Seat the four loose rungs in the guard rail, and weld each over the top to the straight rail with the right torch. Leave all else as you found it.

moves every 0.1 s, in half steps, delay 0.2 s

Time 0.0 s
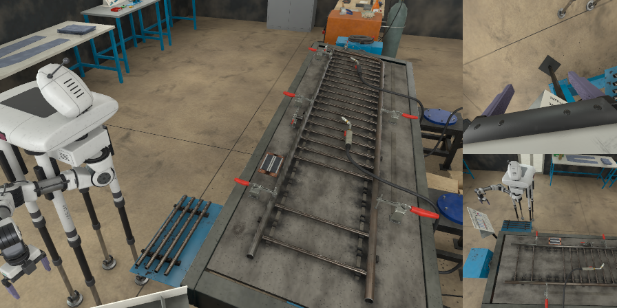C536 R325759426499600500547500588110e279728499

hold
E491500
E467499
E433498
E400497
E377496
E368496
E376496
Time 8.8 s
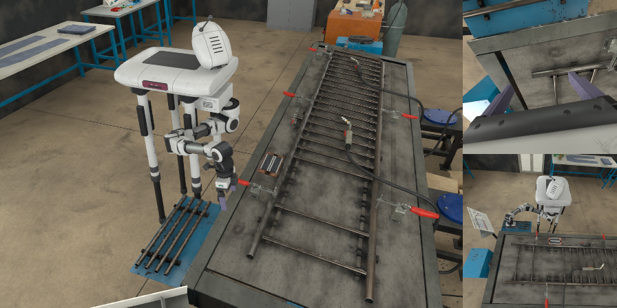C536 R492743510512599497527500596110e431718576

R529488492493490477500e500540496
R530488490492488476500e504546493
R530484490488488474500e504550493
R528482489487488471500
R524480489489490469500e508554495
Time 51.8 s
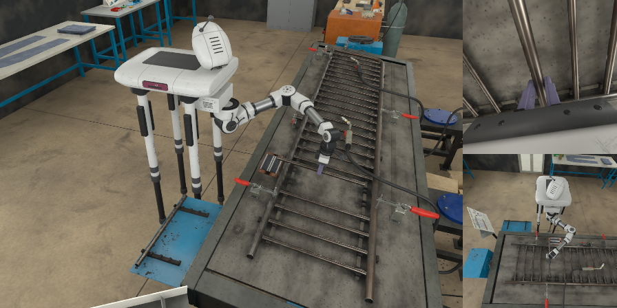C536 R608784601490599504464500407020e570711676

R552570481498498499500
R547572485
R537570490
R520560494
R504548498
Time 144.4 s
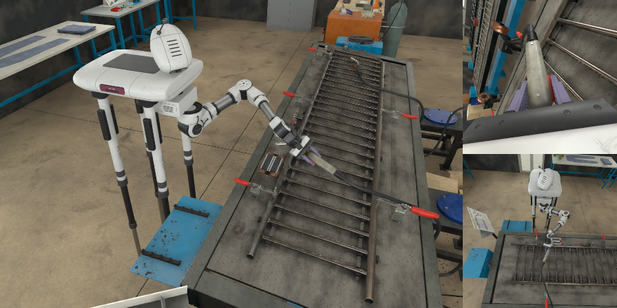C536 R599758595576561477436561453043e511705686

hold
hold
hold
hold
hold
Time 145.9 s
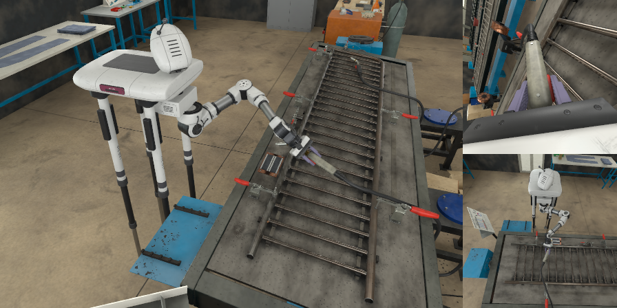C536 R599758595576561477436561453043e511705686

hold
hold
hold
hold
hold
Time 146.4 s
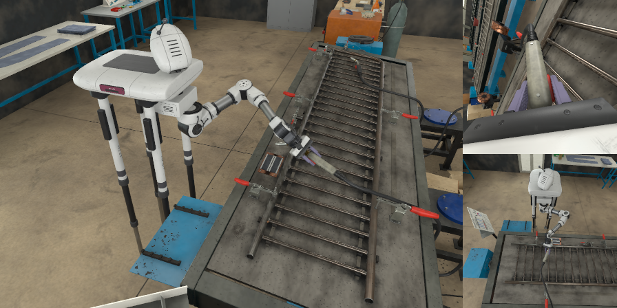C536 R599758595576561477436561453043e511705686

B500501500
B501504500
B503507500
B505511500
B506514500
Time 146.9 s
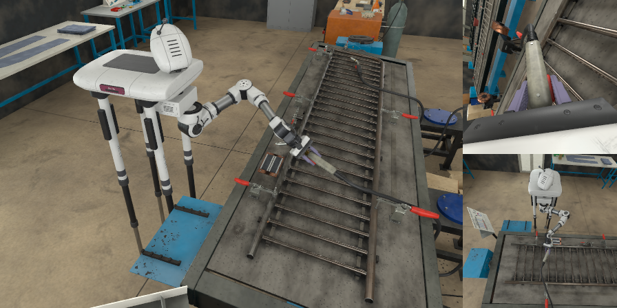C536 R600758596576561476436561453043e512705687

B507518500
B509521500
R500494500495502497500 B510524500
B511527499
B512530499
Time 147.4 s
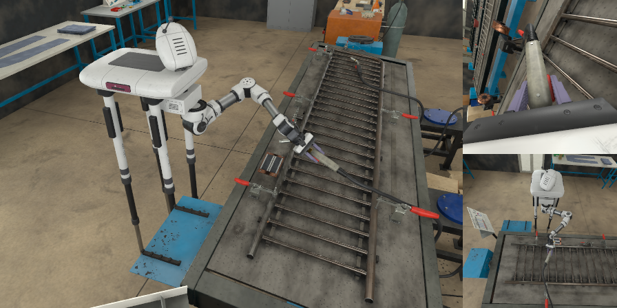C536 R607758603575561475435560453043e519705696

R497494501498504496500 B513532500
B514535500
B515537500
R502494501496500495500 B516539499
B517541499
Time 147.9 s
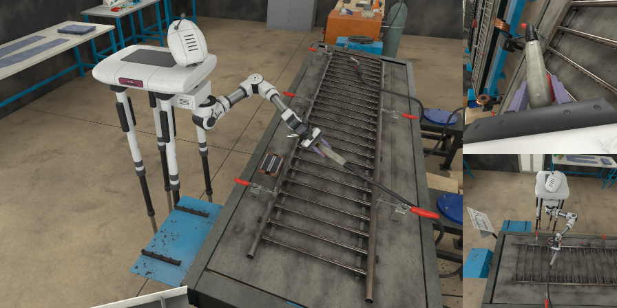C536 R618758615574561473434560454043e532705710

B517542499
B518543500
B518544500
B518545500
B518546499
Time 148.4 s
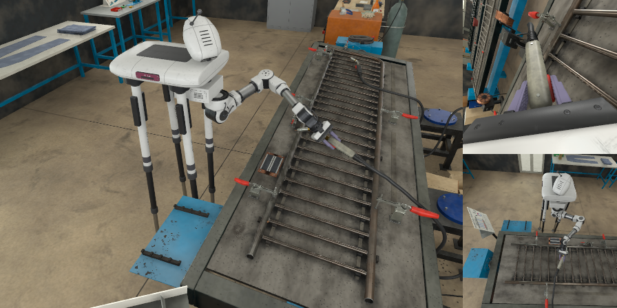C536 R635758633574561473434560454043e549705728

B519546499
B519546500
B518545500
B518544500
R497492501 B518543499
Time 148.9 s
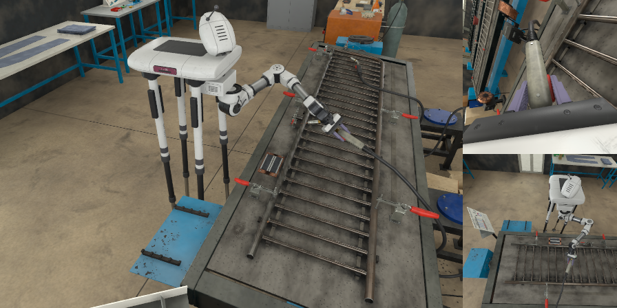C536 R653759652574561472434559454043e567705747

B518543499
R499494502496498495500 B517541499
B516539500
B515537500
B514535500
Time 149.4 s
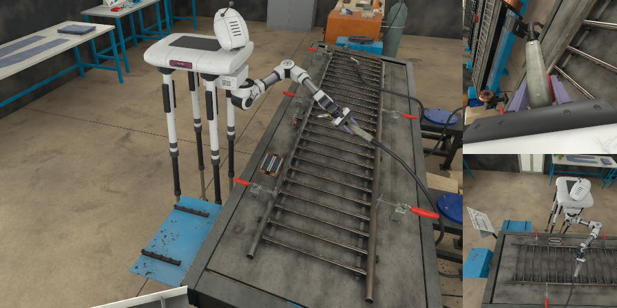C536 R670759669574561472434559454043e584705764

B513533500
B512530500
B511527499
B510524499
B509522500
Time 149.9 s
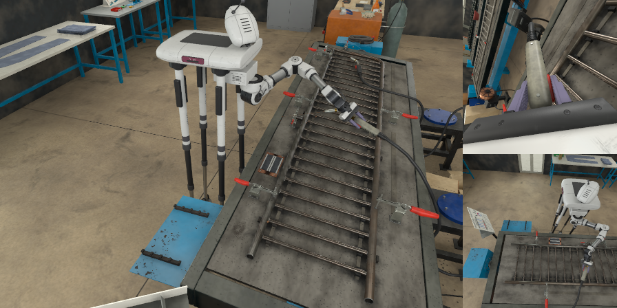C536 R683758683574561472434559454043e596705778

B507519500
B506515500
R498492499 B505511500
B503507500
B502504500
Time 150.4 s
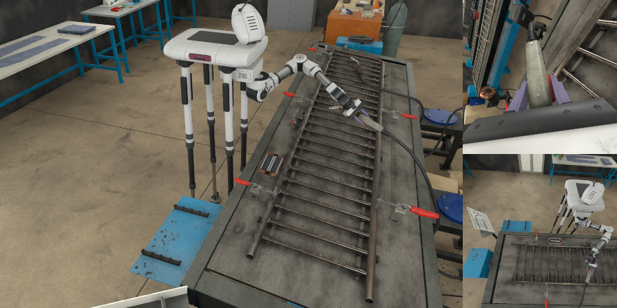C536 R690758691574561472434559454043e603705785

hold
hold
hold
R497496501
hold
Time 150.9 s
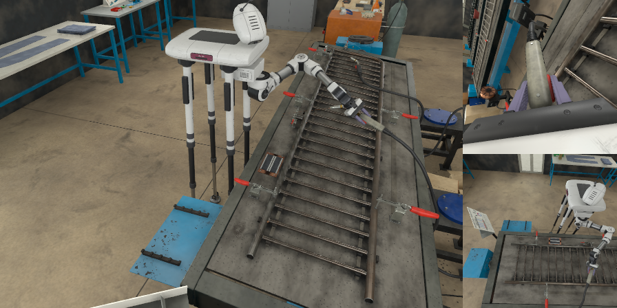C536 R691758692574562472434559454043e604705785

hold
R490498501495508497500
R478504498492516502500
R467512497490524505500
R458516496489530507500
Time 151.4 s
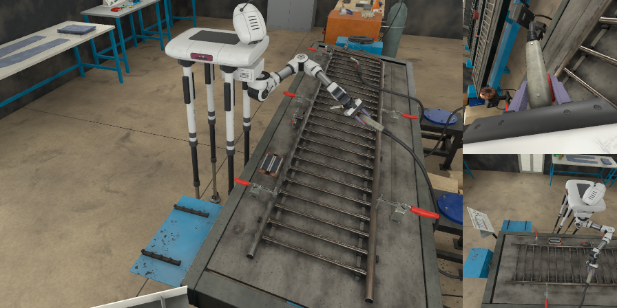C536 R690760692572562469431558456043e603705787

R454518496488534509500e475498527
R454516496488534509500e477506526
R456514499488534509500e481524528
R456518499487534511500e486552531
R460520504486534512500e493584531
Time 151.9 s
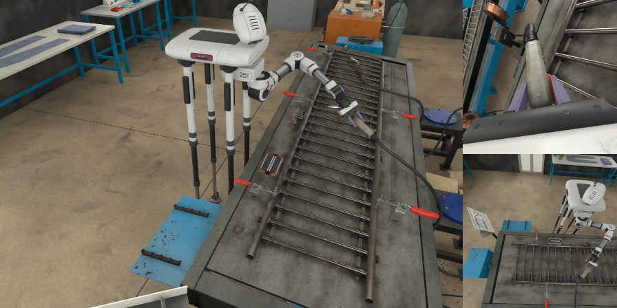C536 R679765691552567447415546474043e597706794

R464526509486534515500e494600529
R471532517487532518500e499610518
R477538523488530521500e503604507
R483544532488528523500e508598495
R489550538489528526500
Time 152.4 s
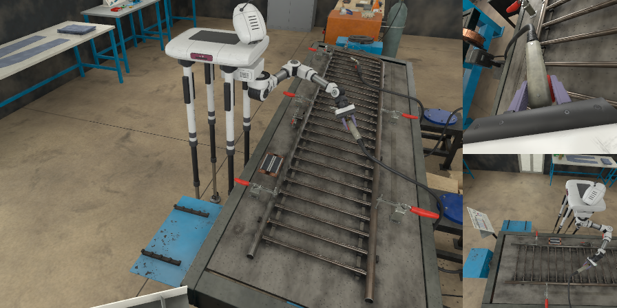C536 R670774694524568431405530497043e595728801

R495554544490526529500
R500554547491526530500
R503554549492524528500
R504554551493524526500
R514546555494520522500
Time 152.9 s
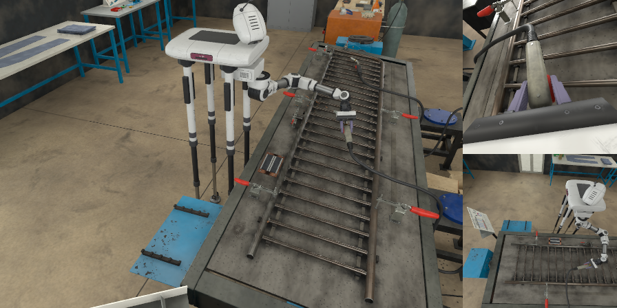C536 R670789705491566425402506516043e599745795

R528536554495514513500
R536528552497508505500
R538522549
R533522543
R527526537
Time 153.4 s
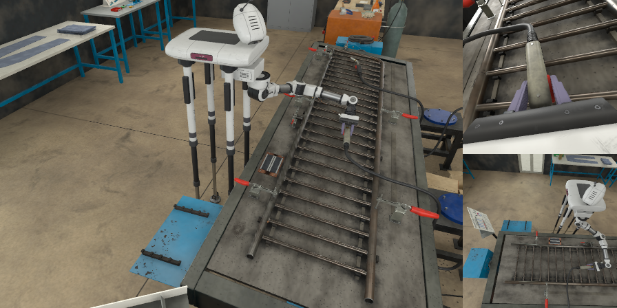C536 R677800719475562425404493527043e606750785

R516528524
R505528510503502507510
R498520503503502507505
hold
hold
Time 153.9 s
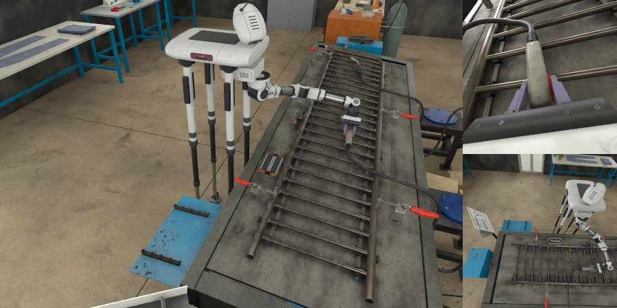C536 R682807725473561426404491528046e610753777

hold
R500500500503502499497
R500500500503502499503
R500500500500500500500
hold
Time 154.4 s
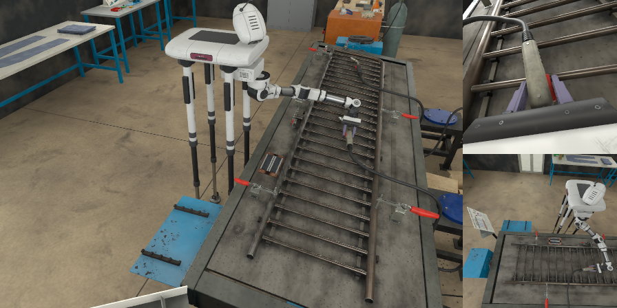C536 R682808726472562427404491528047e610753777

hold
R500500500500502500506
hold
R500500500500500500509
hold
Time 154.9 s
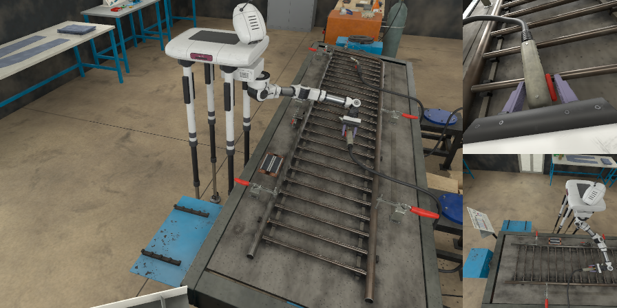C536 R682808726472562426405491528057e610753777

hold
hold
hold
hold
R500502500
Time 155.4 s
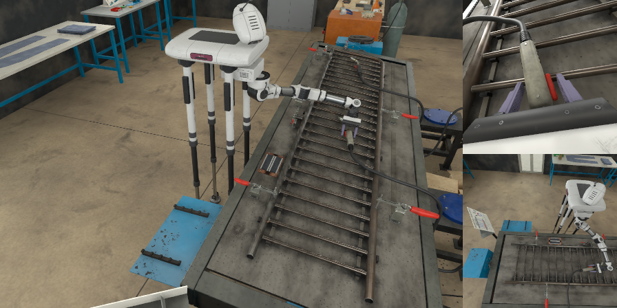C536 R682808726472562426404491528066e610753777

R501504498
hold
R500500500
hold
R502498501
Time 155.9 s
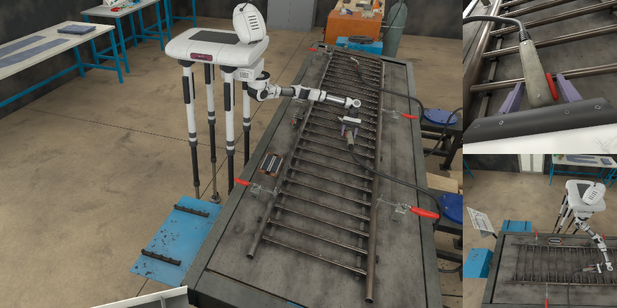C536 R682808725472562426404491528066e610753777

R503474499
R505442499
R506414506497498501500
R505398515495496501500
R498398534488492504500
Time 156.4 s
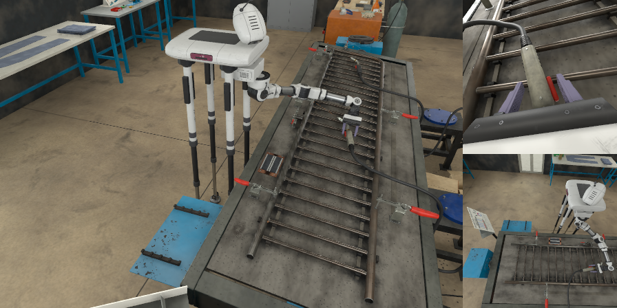C536 R683800725473562426404491528066e610748779

R492402551481488505500e474474547
R486408566477486507500e466480552
R485408568475486506500
R486410566475486506500
R487412564475486506500
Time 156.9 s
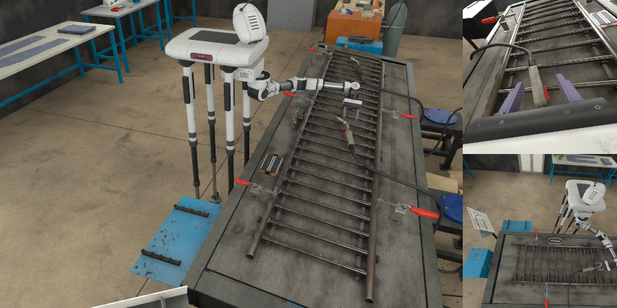C536 R681771739479547414402490519066e603742792

R489426557480488507500
R492444544485490505500
R495468525492496502500
R497488510496498500500
hold
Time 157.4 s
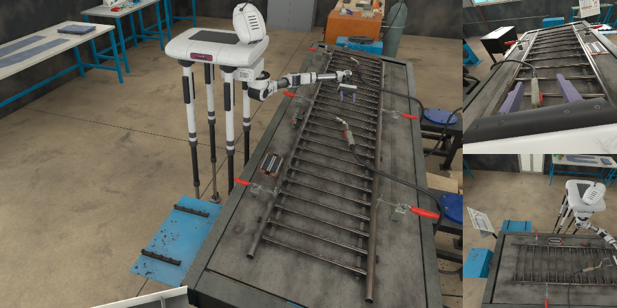C536 R678755752486533407401488511066e596740799

hold
hold
hold
hold
hold
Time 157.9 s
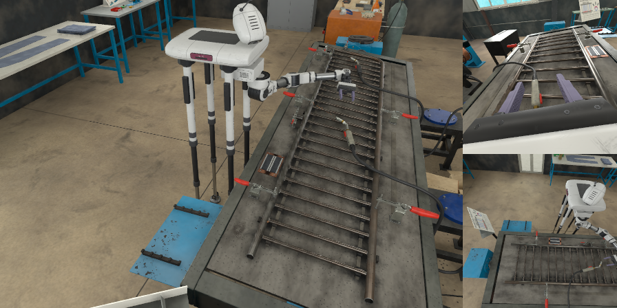C536 R678754752487532406401489510066e596740799

hold
hold
hold
hold
hold
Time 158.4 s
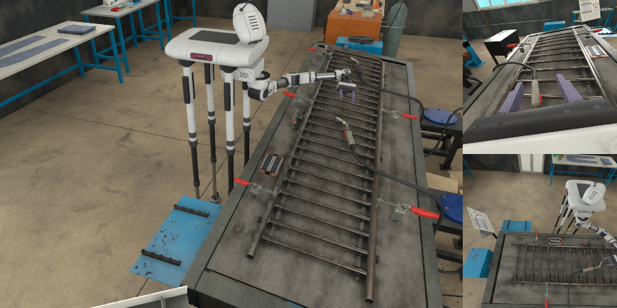C536 R678754752486532406401489510066e596740799

done
